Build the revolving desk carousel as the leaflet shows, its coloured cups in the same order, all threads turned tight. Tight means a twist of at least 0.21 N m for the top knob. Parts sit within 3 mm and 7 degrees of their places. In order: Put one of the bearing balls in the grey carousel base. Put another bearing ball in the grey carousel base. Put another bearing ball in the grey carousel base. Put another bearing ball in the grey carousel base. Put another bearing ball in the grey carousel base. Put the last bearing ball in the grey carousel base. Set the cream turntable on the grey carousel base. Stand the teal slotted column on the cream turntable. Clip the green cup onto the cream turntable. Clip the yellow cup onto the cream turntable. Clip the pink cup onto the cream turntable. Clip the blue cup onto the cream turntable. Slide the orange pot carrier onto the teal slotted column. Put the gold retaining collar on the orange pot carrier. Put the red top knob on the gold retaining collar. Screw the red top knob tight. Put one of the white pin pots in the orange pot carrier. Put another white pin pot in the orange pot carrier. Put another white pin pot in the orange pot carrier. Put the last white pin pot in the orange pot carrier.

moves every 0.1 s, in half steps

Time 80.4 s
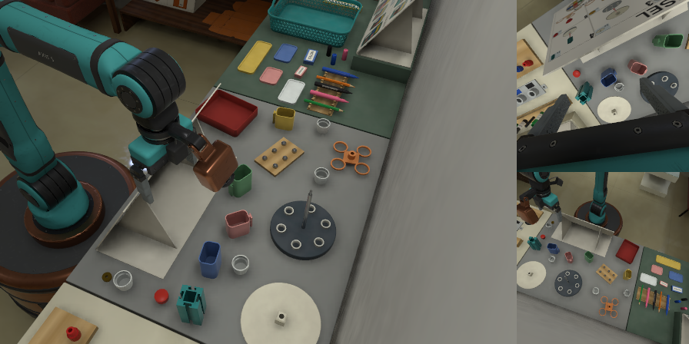C551 R462657369500600500558500581110

R498498501
E495510
E483536
E468568
E456594
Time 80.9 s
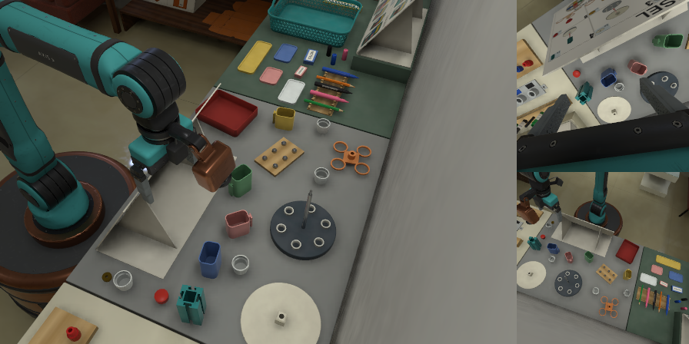C551 R463657369500600500558500581110

E453599
E461581
hold
hold
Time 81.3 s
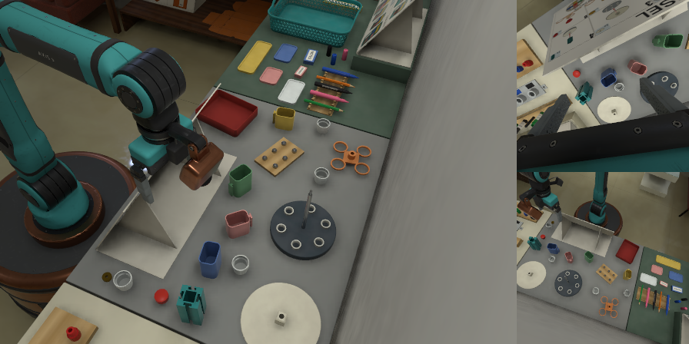C551 R463657369500600500558500581110

hold
hold
hold
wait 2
B500502500
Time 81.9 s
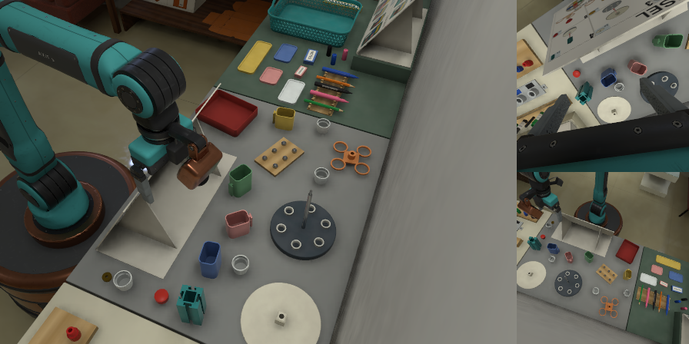C551 R463657369500600500558500581110

B500508500
B500518500
B501529500
B501539500
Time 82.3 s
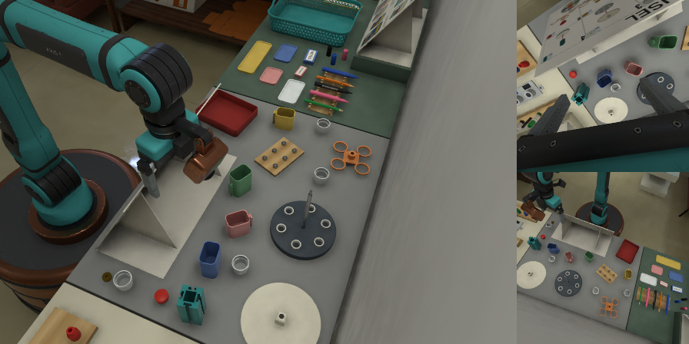C551 R466657374500600500558500581110

B501548500
B501556500
B501563500
B502568500
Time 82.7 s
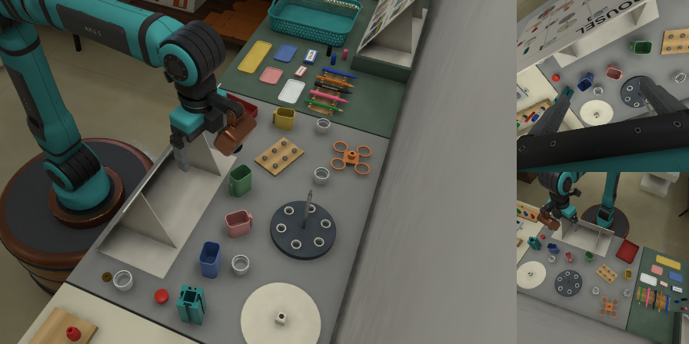C551 R479657391500600500558500581110

B502572500
B502574500
B501575500
B501575500
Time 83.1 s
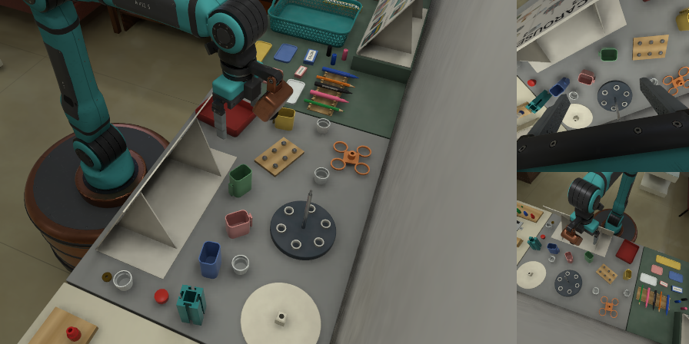C551 R496657414500600500558500581110

B501573500
B501569500
B501563500
B501556500
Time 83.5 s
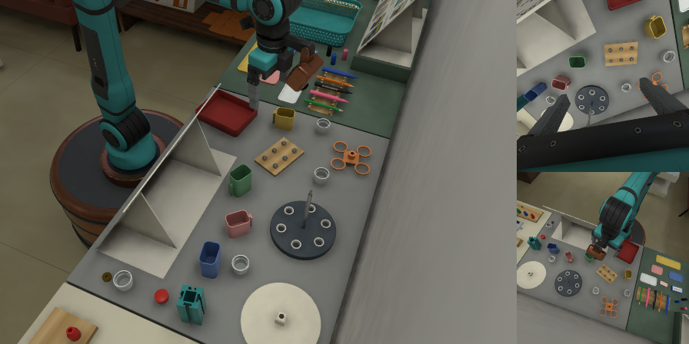C551 R513657437500600500558500581110

B501548500
B501539501
B501529501
B501519500
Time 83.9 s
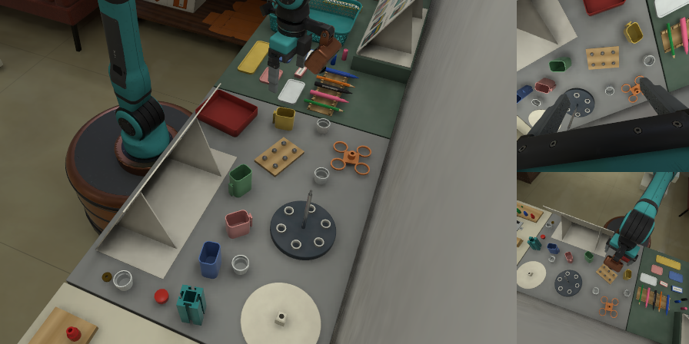C551 R523657450500600500558500581110

hold
hold
hold
hold
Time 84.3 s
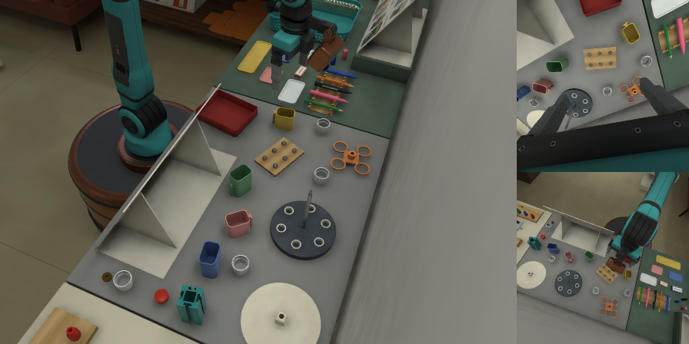C551 R524657451500600500558500581110

hold
R492522499500500500460
R484550494500500500460
R475590489500502500460
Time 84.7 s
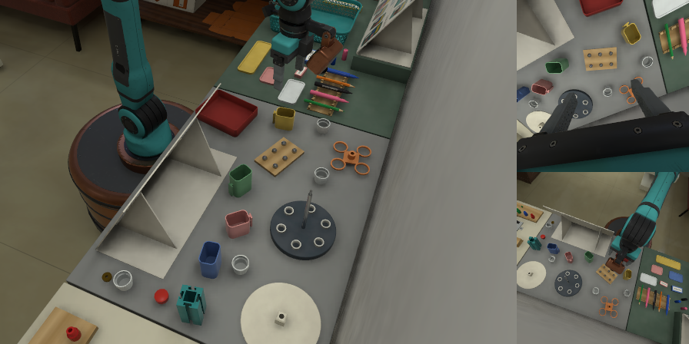C551 R524659451500600500558500581085

R469614485500502500460
R465634483500502500472
R464640484499502498500
R462642486499502498500
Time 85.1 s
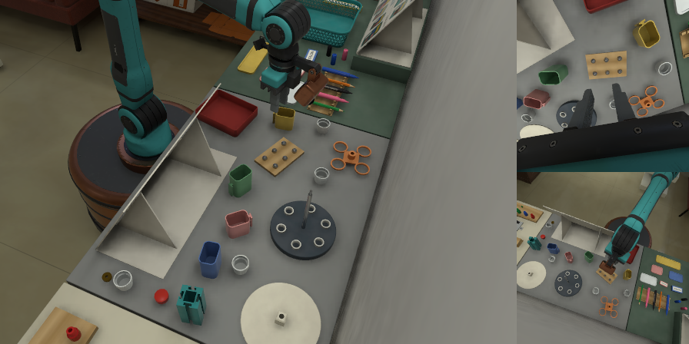C551 R518682448499600500559500581030

R464642485
R468638487500502500500
R474628489500502500500
R482602493
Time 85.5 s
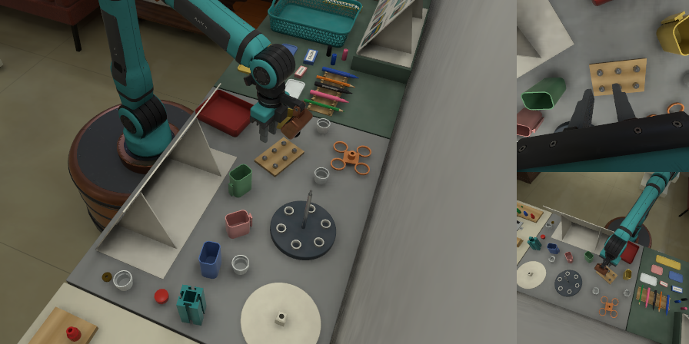C551 R512707445500600501560500580030

R490572497
R496538501
R498516501
hold
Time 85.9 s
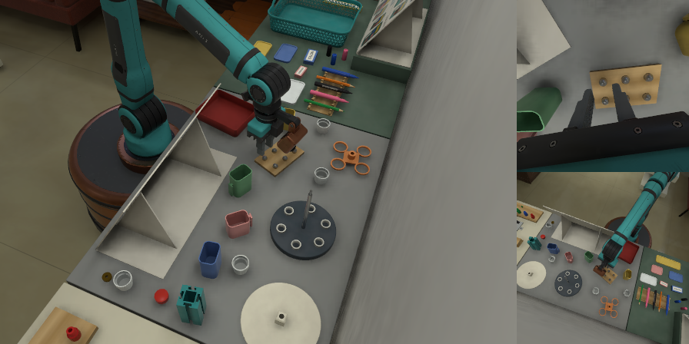C551 R511717445500600500561500580030

hold
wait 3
R498496501
R500494503
hold
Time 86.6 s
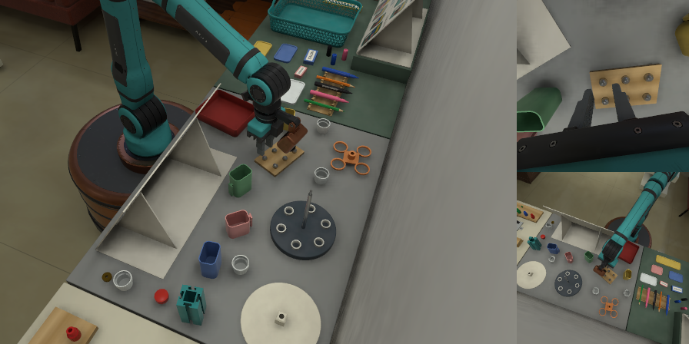C551 R511717445500600500561500580030

hold
R498498501
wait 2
R498512501
R499528498
R499542498
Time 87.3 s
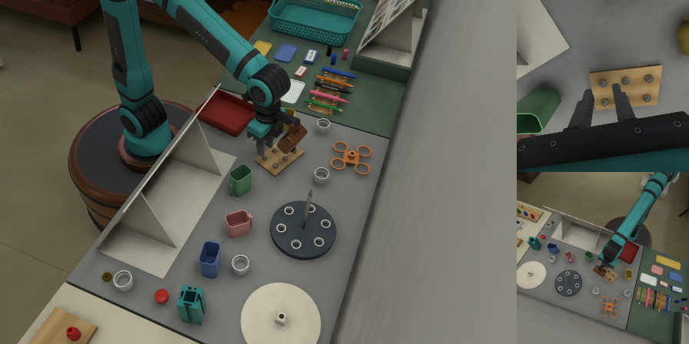C551 R511718445500600500561500580030

R499546498
R498538501499502498500
R498528501
hold
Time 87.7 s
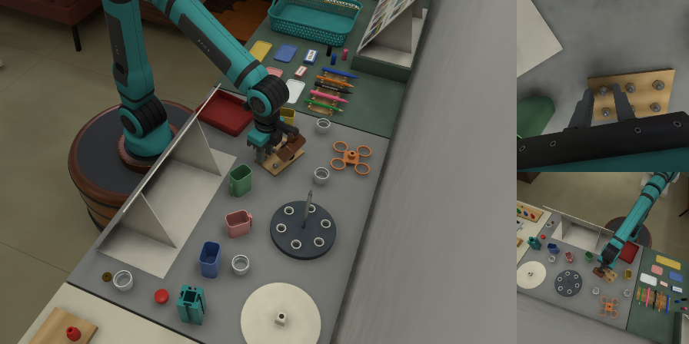C551 R511726445500600500561500579030

hold
hold
R498498501500500500491
hold
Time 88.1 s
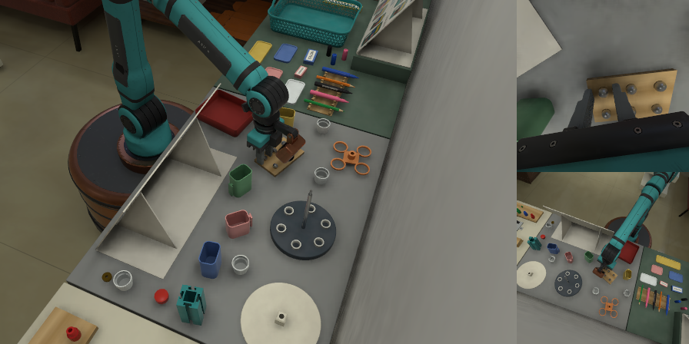C551 R511727445500600500561500579022

hold
hold
R498498501500500500479
hold
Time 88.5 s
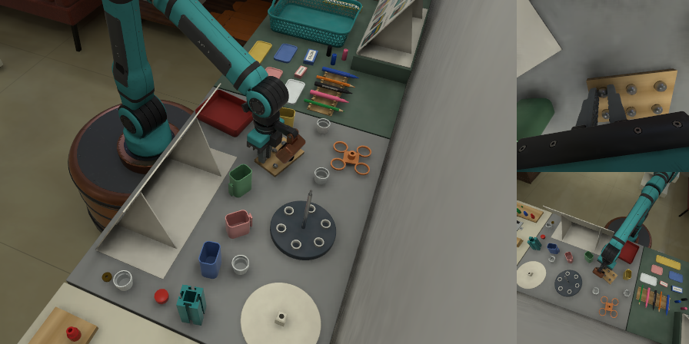C551 R511727445500600500561500579015

hold
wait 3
R500472497
R501448492500506500500
R503428465502522499500
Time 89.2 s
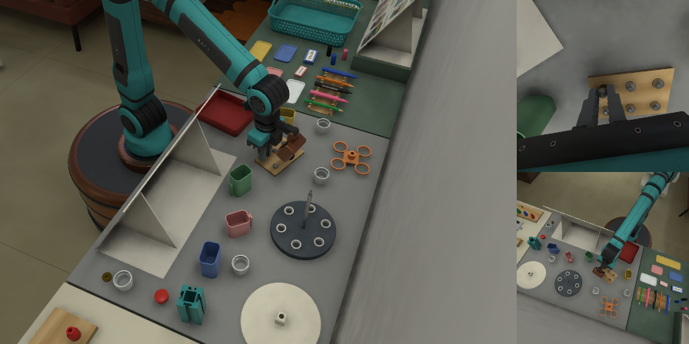C551 R511724444500600500562500579014

R506428437503540500500
R513432397506558500500
R517438374506568500500
R519448358507574498500
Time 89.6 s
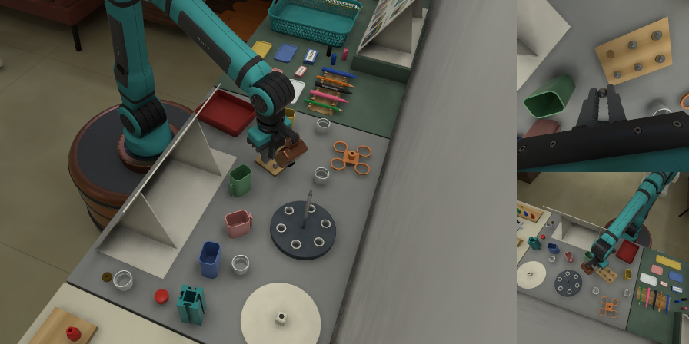C551 R513712429501600503582498557014

R522456355507570497500
R527464354505560498500
R533468354504546500500
R542474356502532501500
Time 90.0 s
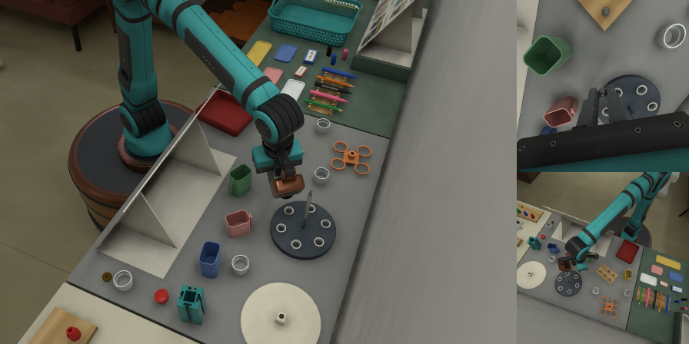C551 R518705404504600506598495521014

R545482358502518502500
R546500370497502504500
R544518385495486503500
R536542416490468503500
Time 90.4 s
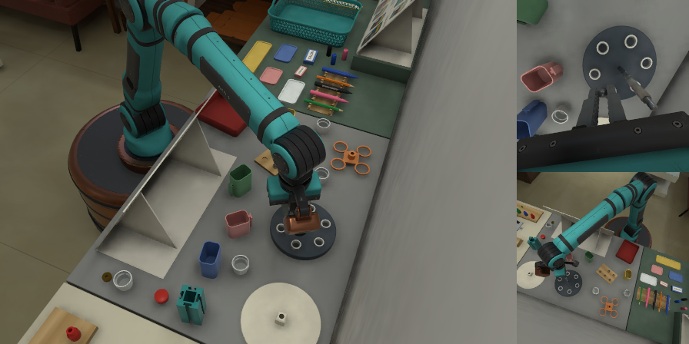C551 R526704380502600506599497516014

R525556445487458504500
R513562476487464501500
R506556493491476502500
R502538501
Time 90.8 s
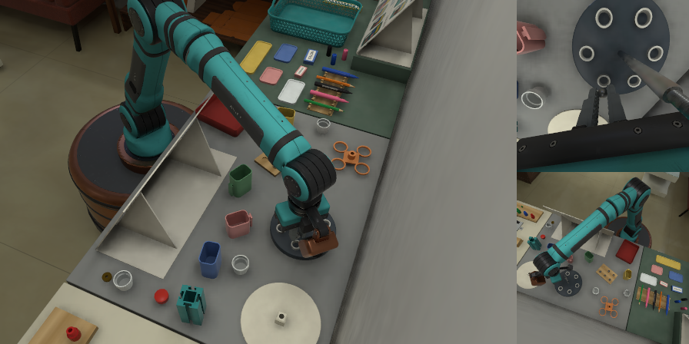C551 R530715372500600500593500536014

hold
hold
hold
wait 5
R500506504
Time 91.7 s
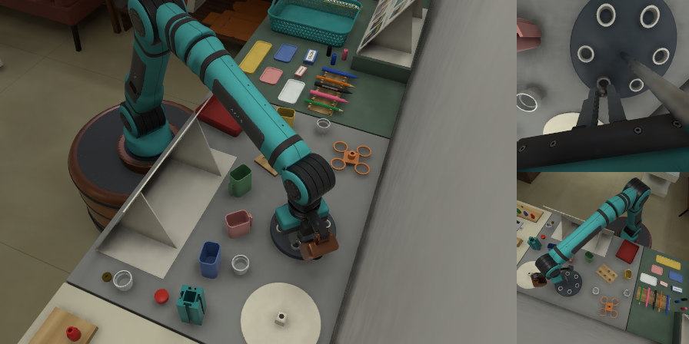C551 R530717372500600500593500538014

R502516505500498500500
R502524505
R501526503
R499520502
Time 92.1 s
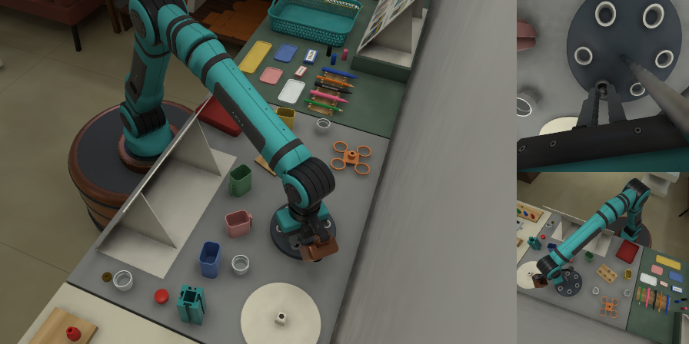C551 R530721373500600500592500539014

R499514502
hold
hold
hold
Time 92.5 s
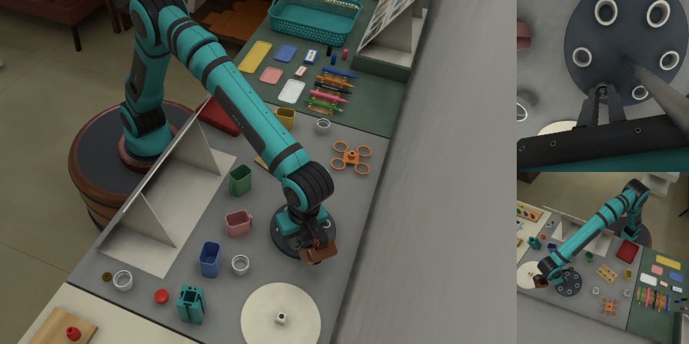C551 R530723372500600500592500539014

R499498502500500500510
hold
hold
hold
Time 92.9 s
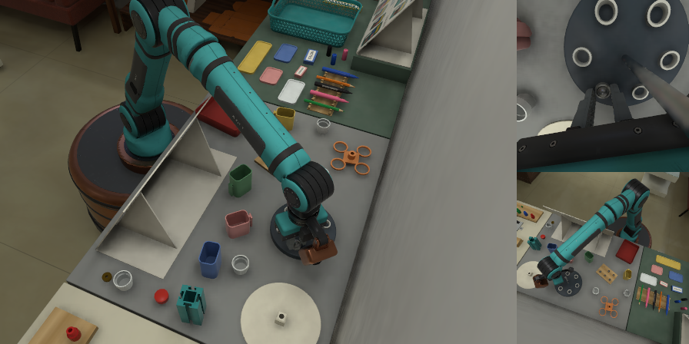C551 R530723372500600500592500539024

R498492504
R498466504501502498500
R496438505503508499500
R489410511507526499500
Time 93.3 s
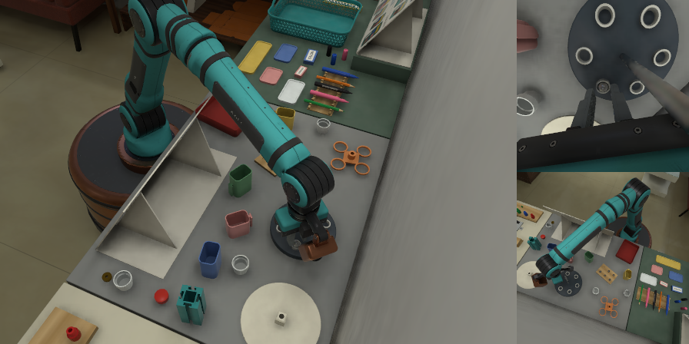C551 R530719373500600501593499537024

R479404526513544499506
R467414556514546496500
R461432591511536497500
R462456627505522497500
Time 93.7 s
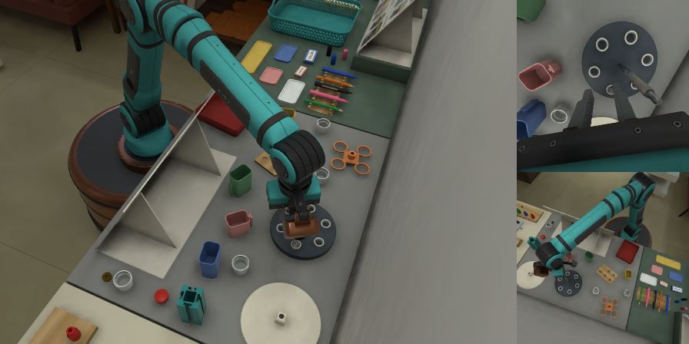C551 R524703383503600508599496512030

R471478652500512500500
R479496663498504502500
R486506665496500504500
R489512664496498504500
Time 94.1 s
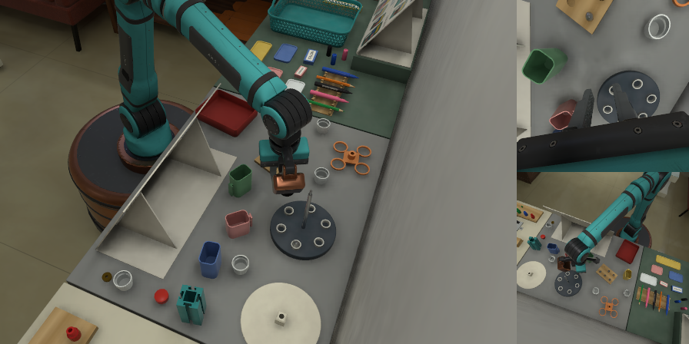C551 R521703411503600506600497509030

R490516666494496503500
R492522664494496501500
R491528660494494501500
R494536644496494502500
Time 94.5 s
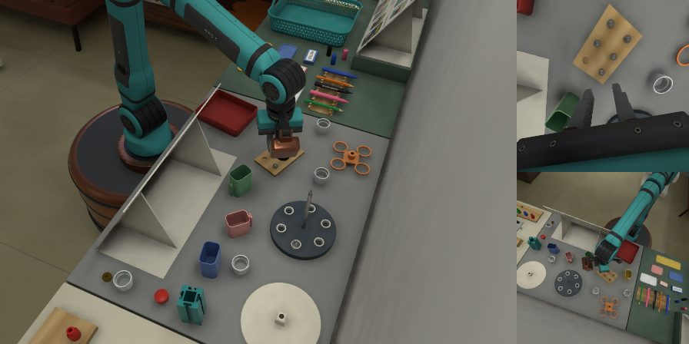C551 R519707439501600502599499511030

R493542620496496502500
R497548580498498502500
R497548542
R500534514
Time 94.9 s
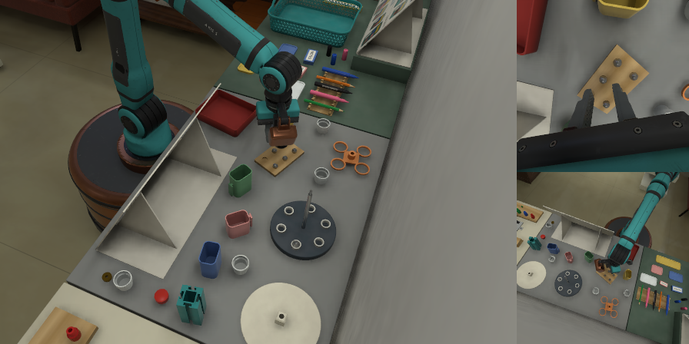C551 R519716452500600500599500513030

hold
hold
R498498502
hold
R498500502
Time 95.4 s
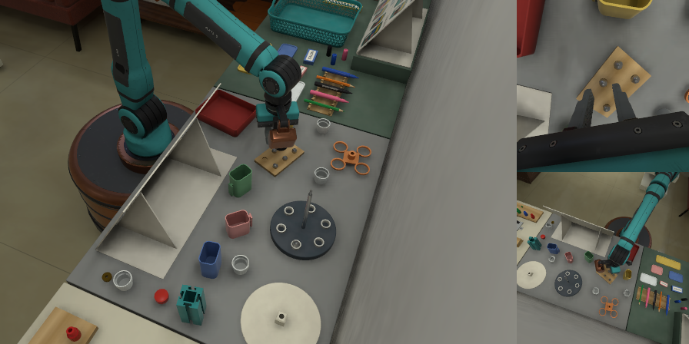C551 R519717453500600500599500513030

R500512500
R500526500
R500540500
R500544500
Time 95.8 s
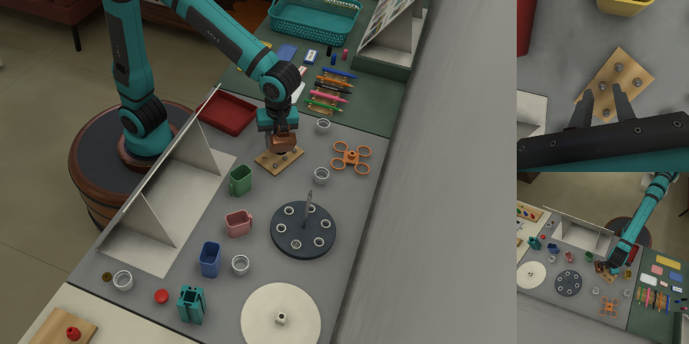C551 R519722453500600500599500513030

R498538502
R498526500
R498514502
hold
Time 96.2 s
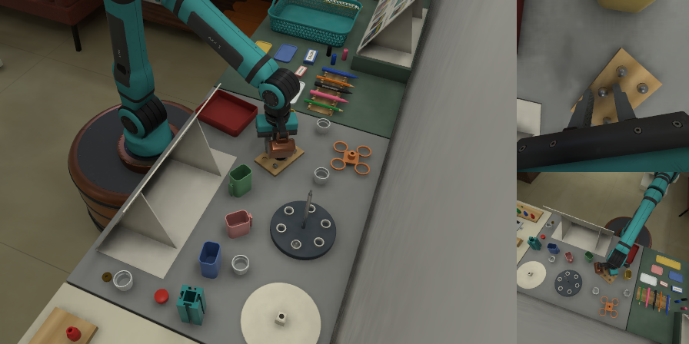C551 R519727453500600500599500513030

hold
R498496500500498500491
hold
hold
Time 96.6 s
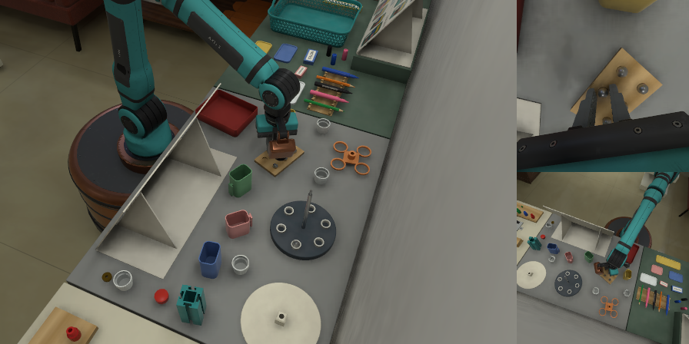C551 R519727452500600500599500514021

R500498502
R500498502498500500479
hold
hold
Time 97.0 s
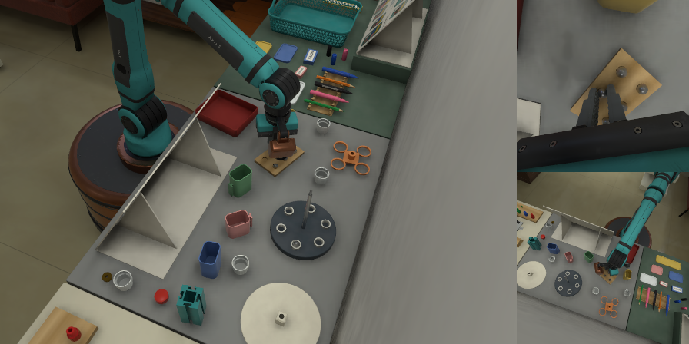C551 R519727453500600499599500514014

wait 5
R496500499
hold
hold
hold
R499476496
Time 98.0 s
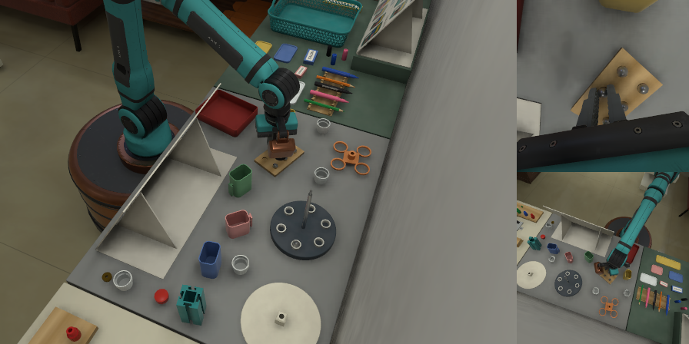C551 R519727453500600499599500514014

R499452490500502500500
R499430464
R499428435502504498500
R501434399502506498500
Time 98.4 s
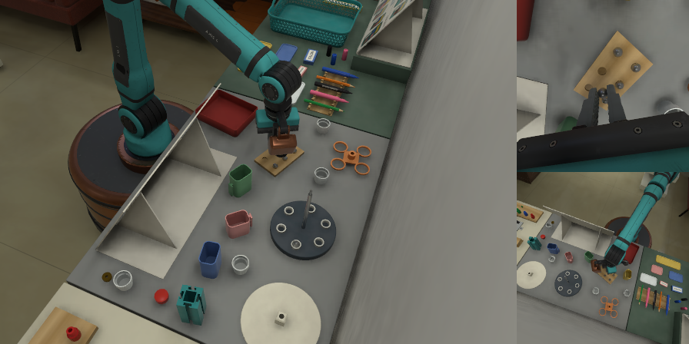C551 R519716445501600500599499512014

R502442373502508498500
R502452359502508500500
R503458354502508498500
R505466352500508498500
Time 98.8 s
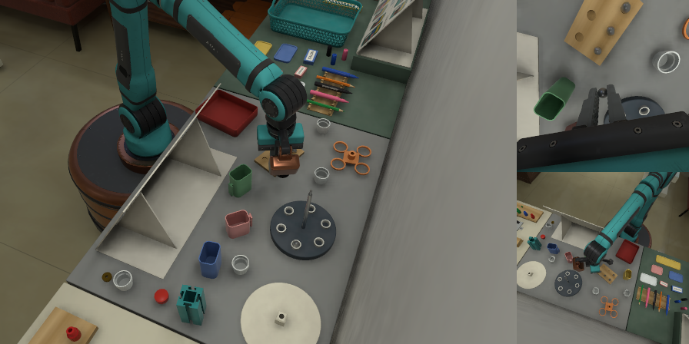C551 R519708421502600502600498507014

R507468352500508498500
R511474350500506500500
R516476353500506500500
R528484359500504500500
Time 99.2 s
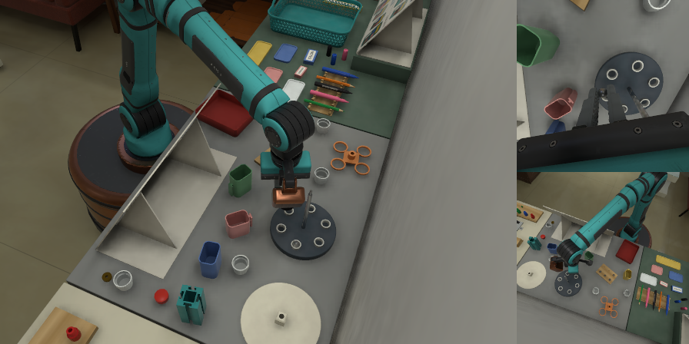C551 R522704394502600503600498503014

R540492371
R565508398498496500500
R586524424496490502500
R597544457494484504500
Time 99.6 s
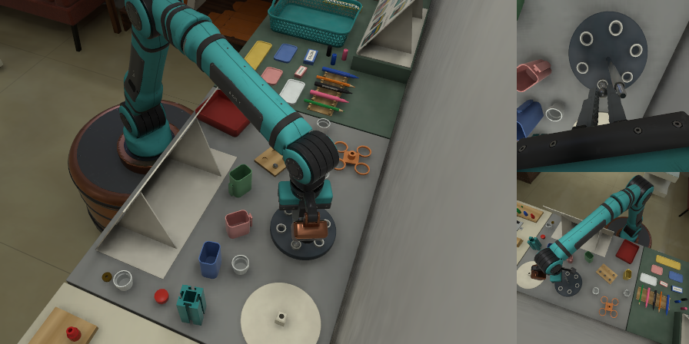C551 R533706376501600502600498506014

R595556476494482504500
R567560491
R536552498
R510532501498498498500
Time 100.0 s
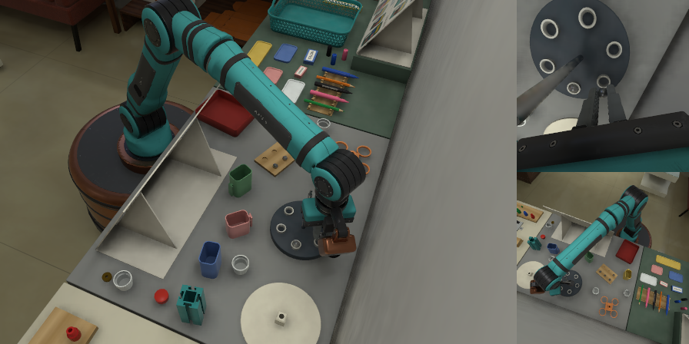C551 R544716374500600500599500513014

hold
hold
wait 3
R499498504
hold
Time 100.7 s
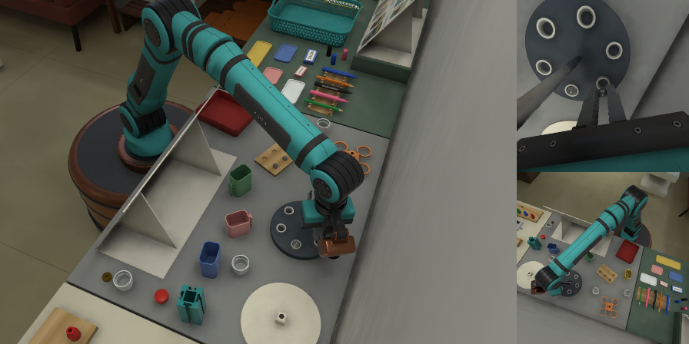C551 R544717374500600500599500513014

hold
R501506504
R501516504
R499526504
R499526504
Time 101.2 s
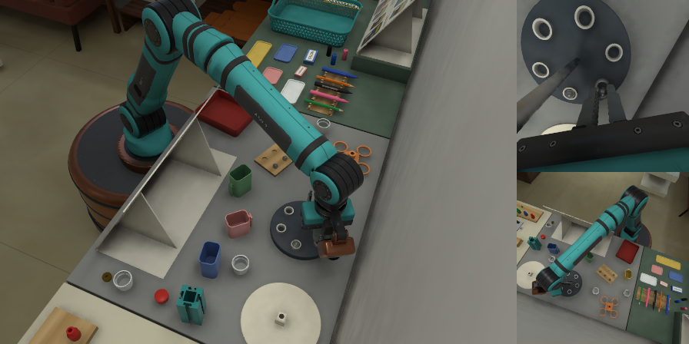C551 R545720374500600500599500513014

R497520504
R500514502
hold
hold
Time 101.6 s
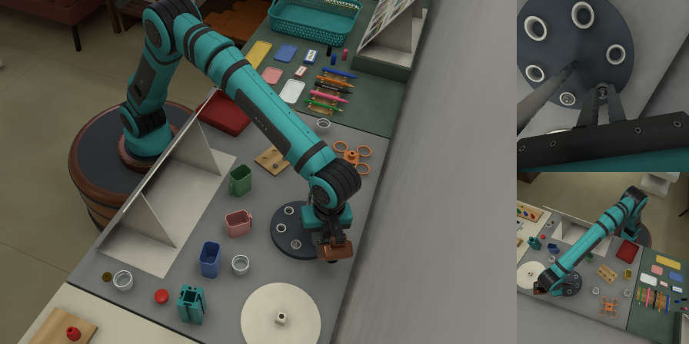C551 R544723374500600500599500513014

hold
hold
R499496504500500500510
hold
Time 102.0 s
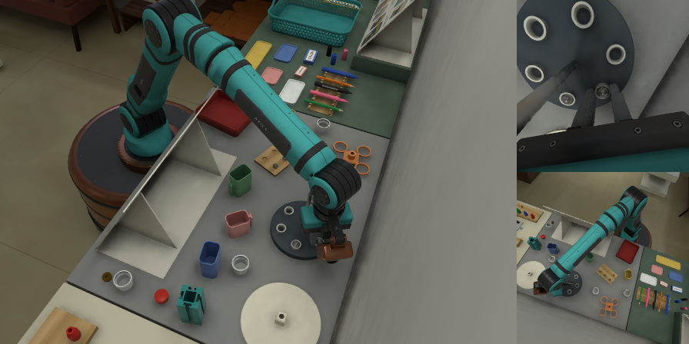C551 R544723374500600500599500513024

hold
R500498502
R500484502
R500458502
R505424509502500500500
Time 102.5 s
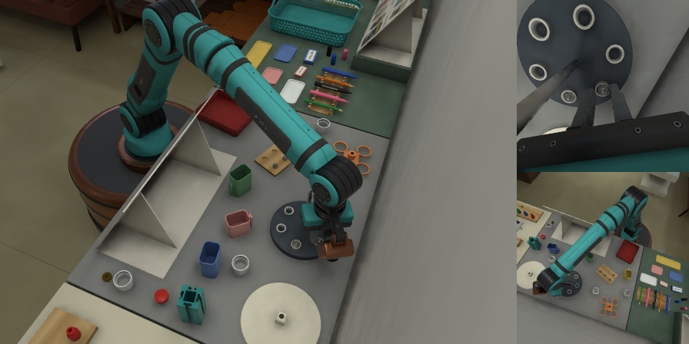C551 R545720375500600500599500513024

R511398522506498501500
R516396545508494501506
R519410571508488501500
R511438603504474501500
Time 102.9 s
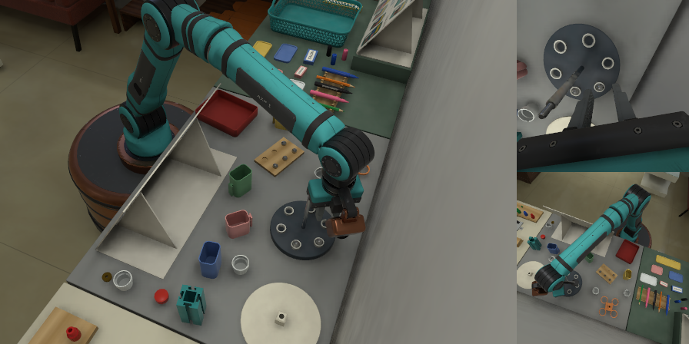C551 R547703383500600504598499518030

R497464629502458500500
R479486645498442500500
R465498650498434499500
R458508651498428499500
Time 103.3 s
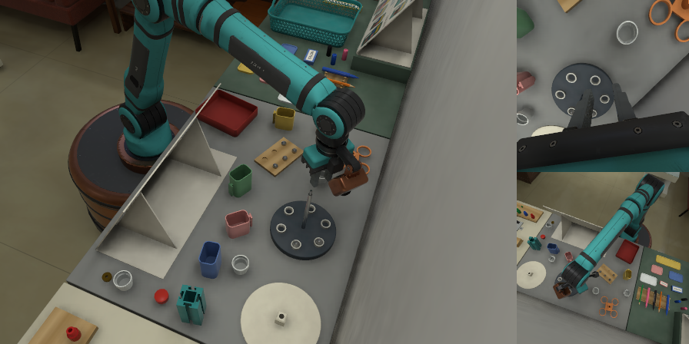C551 R544701407498600503587500550030

R454512649498428499500
R451516649498426499500
R447516648498428499500
R448522648500428497500
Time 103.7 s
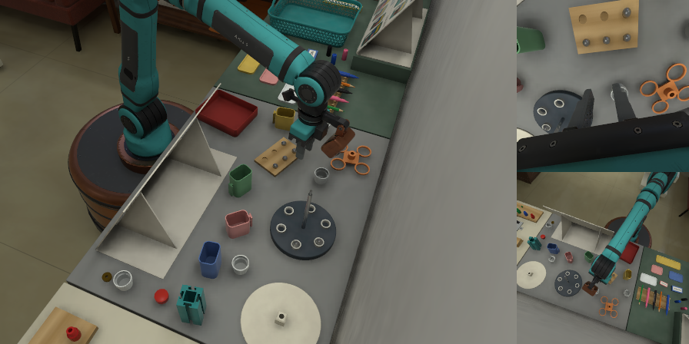C551 R535704433498600500556501583030

R449526644499428496500
R452534634501434497500
R459540616499442498500
R469546584501458497500
